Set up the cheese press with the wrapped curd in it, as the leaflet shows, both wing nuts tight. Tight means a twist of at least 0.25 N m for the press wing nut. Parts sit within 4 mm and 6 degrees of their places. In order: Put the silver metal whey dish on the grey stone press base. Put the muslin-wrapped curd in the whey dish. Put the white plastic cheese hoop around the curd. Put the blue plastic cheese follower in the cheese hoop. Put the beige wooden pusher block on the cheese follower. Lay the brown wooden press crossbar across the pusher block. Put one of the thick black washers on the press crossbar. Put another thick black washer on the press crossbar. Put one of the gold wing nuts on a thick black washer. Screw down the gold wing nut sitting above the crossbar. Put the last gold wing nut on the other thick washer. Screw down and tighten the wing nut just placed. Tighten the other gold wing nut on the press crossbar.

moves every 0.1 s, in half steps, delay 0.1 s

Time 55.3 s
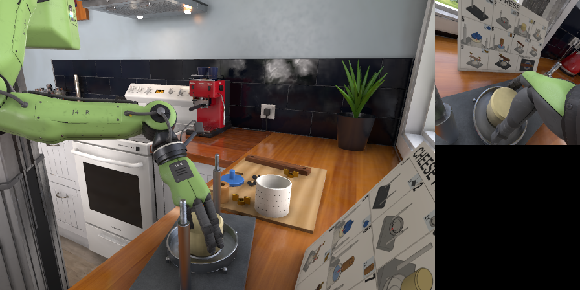C517 R493574359516598508543501410096t515487623i524606624m506606626r490540566e402515360

R503452504498520502500
R509436503495522505500
R525420506489506510500
R546408511483476517500
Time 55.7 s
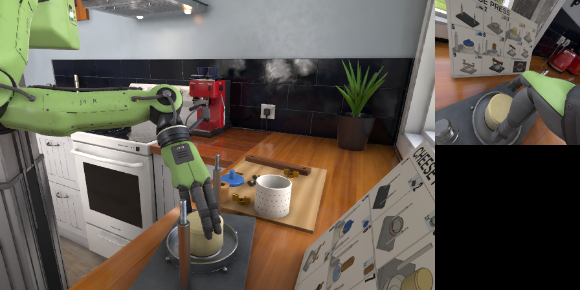C517 R494562360515599504531499405096t515487623i524606624m506606626r490540566e409514360

R566404518481454521500
R579410528483448521500
R582434545489446518500
R584466565495442517500
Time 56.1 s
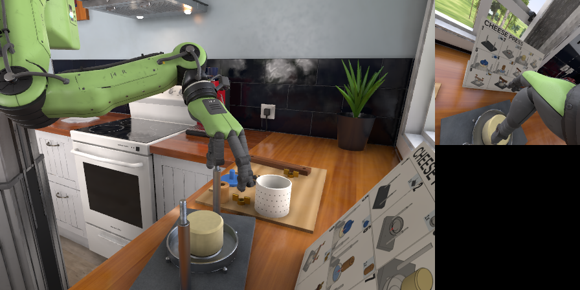C517 R509542364501600494560495420096t515487623i524606624m506607626r490540566e426512366

R576500581497438517500
R565528589496436513500
R555548590495434509500
R551560589493436505500
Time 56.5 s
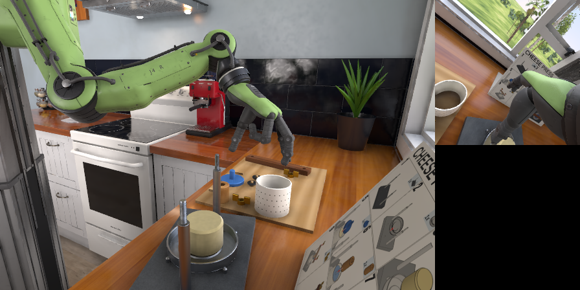C517 R524544381493599489590502456096t515487623i524606624m506607626r490540566e436515383

R544562586492442501500
R537558577494450499500
R529548564493462497500
R522538549495472495500
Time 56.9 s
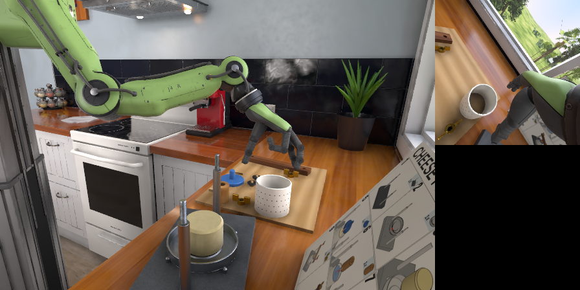C517 R534556398497598481600502496096t515487623i524606624m506607626r490540566e439517395

R513524532497482496500
R504510513500492498500
hold
R498502500
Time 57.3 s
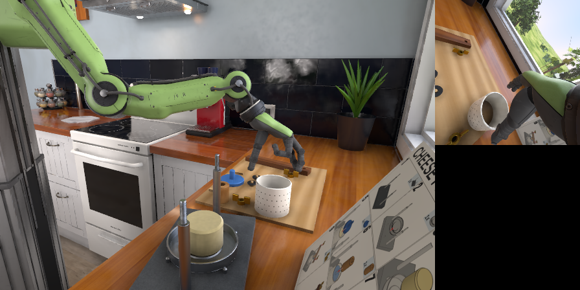C517 R536560404501598479600500507096t515487623i524606624m506607626r490540566e440517398

hold
R498510500
R498526500500498500500
R498538500
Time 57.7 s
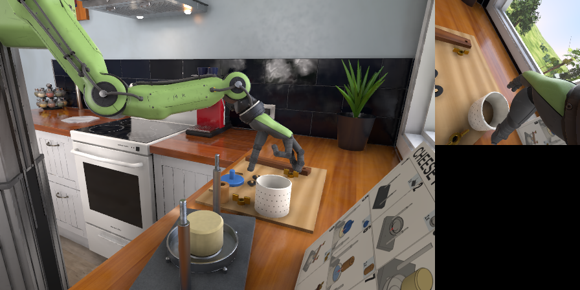C517 R536562404501598479600500507096t515487623i524606624m506607626r490540566e439517398

R500544500500496500500
R500542500
R500534500500498500500
R500520500
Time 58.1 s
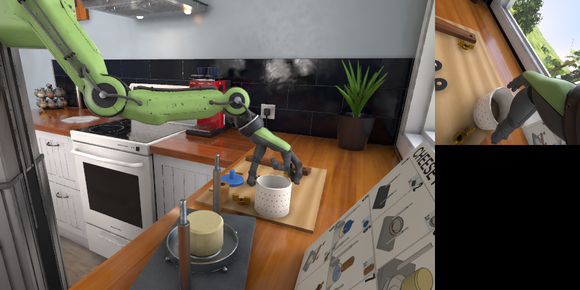C517 R536571404502598479600500509096t515487623i524606624m506607626r490540566e439517399

R500508500
hold
hold
Rt500509501i500496501m500496499
Rt500510501i500495501m500495499
